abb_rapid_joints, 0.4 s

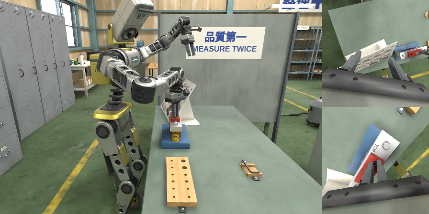R joints 69 43 -77 121 -104 96 111, 360 -136 157, 0 1 -100, -58 -82 -1, 10. L joints 118 60 -81 107 -75 103 34, 415 254 439, 28 -9 -96, -29 -96 1, 74. Torso joints 465. Base. Camera 463 -1130 509, -17 94 -30, 98 18 0
T_ROB_R: MoveAbsJ [68.9,42.6,-77.1,120.5,-104.1,95.9,110.7], vmax, fine, tool0;
T_ROB_R: g_MoveTo 10.4;
T_ROB_L: MoveAbsJ [118.0,59.6,-80.6,106.8,-74.6,102.8,34.1], vmax, fine, tool0;
T_ROB_L: g_MoveTo 73.9;
Set_torso [465.1];
Set_base [0.0,0.0,0.0];

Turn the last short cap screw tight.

T_ROB_R: MoveAbsJ [66.4,42.0,-74.3,120.3,-105.2,98.0,143.9], vmax, fine, tool0;
T_ROB_R: g_MoveTo 0.4;
